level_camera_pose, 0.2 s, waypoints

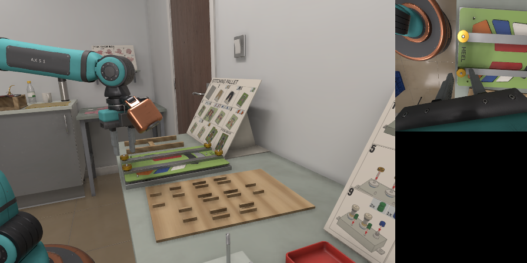R -223 220 720, -1 100 0, 81 1 59, 36. Camera 310, -1 24 97, 100 4 0
R444555430499600500581501559036

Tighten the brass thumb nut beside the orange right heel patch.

R445558427500600501554500584036
